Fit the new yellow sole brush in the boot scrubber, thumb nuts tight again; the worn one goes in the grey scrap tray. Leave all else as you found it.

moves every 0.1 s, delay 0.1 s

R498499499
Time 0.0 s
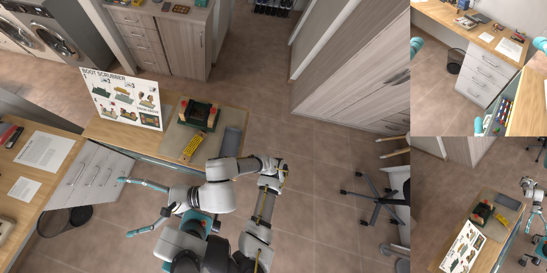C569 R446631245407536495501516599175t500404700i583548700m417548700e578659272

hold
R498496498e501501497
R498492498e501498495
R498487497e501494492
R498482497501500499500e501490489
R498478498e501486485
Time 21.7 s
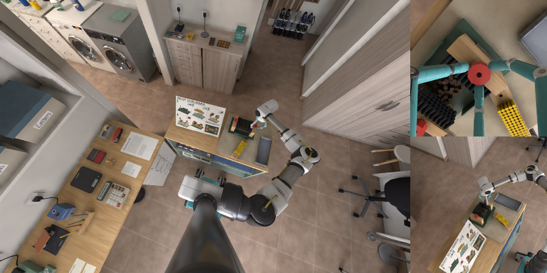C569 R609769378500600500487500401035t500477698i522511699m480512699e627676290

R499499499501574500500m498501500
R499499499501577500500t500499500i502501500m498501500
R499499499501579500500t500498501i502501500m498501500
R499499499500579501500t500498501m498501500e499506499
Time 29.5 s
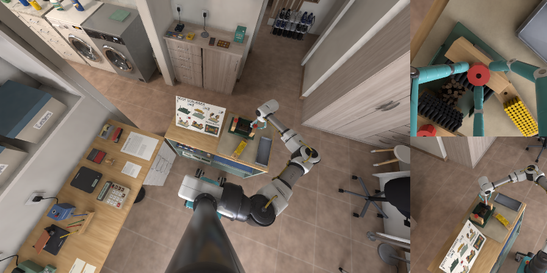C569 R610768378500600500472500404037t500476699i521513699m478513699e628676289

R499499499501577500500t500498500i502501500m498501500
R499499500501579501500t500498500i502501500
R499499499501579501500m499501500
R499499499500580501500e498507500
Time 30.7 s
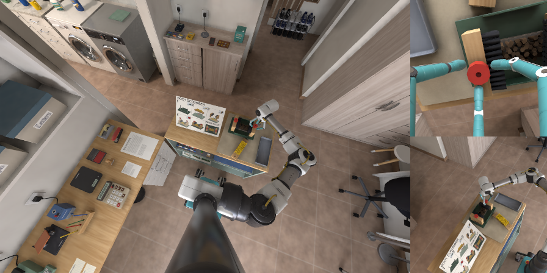C569 R610768378500600501462499592044t500471700i524514699m476514699e627682288

R498498500500579500500
R499498499501579500500e498509499
R499499499501579501500
R499499499501580501500
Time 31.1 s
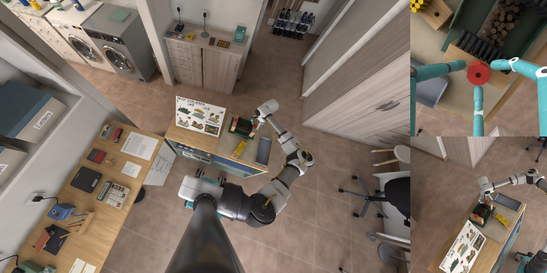C569 R610768378501600500542500591044t500471700i524514699m476514699e626685288

R499499499501580501500
R498499499500580500500e496510499
R498498499500579500500
R498498500500579500500
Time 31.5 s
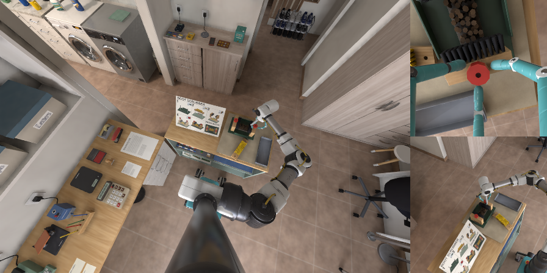C569 R610768378500600500596500529044t500471700i524514699m476514699e625688287

R498499499500579500500e496509499
R499499499501576500500
R499499499501557500500
hold
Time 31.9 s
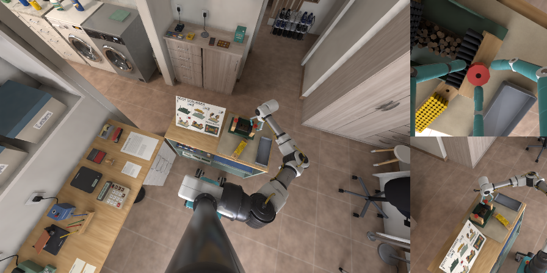C569 R610769378500600500587500451044t500471700i524514699m476514699e624691287

R499498499500515500500
hold
hold
hold
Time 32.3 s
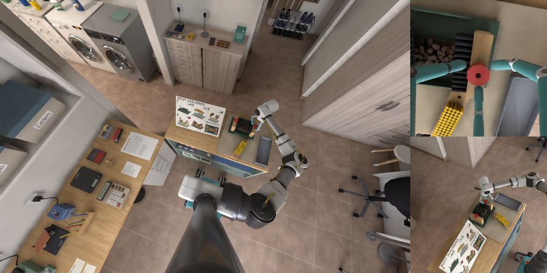C569 R610768378500600500575500434044t500471700i524514699m476514699e624692287

Rt500504500i498498500m502499500
R498499500500499500500t500506500i496497500m504498500
Rt500506500m504498500
R498499499500498500500t500504500i496498500m504498500
R499498499500497500500t500504499i496498499m503498499
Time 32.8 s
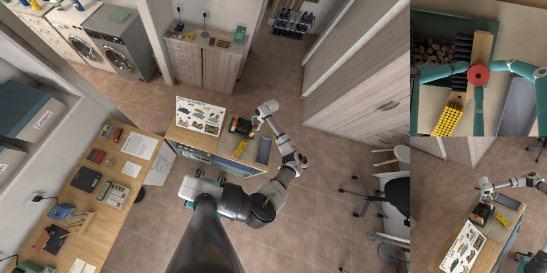C569 R610769378500600500576500435035t500477700i521512699m479512699e624692287

R499498499500492500500t500512496i486492495m514492495
R499498499500473499500t500520493i476486491m523486491
R499498499500452499500t500522492i474484489m527485489
R499498499500435499500e504489501
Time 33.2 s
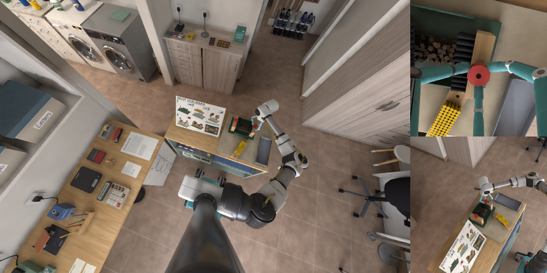C569 R610769378500600500581500441030t500479699i518511699m481511699e624692287

R499498499500427500500
R499498499500423500500
R500498499500422500500t500520493
R500498499500421499500e504488501
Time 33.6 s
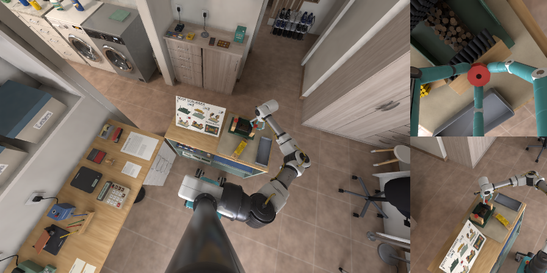C569 R610769378500600500600500507030t500480699i518511699m481511699e625689287

R500498499500421499500
R499497499500421499500
R499497500499421499500
R499498500499421499500e501490503
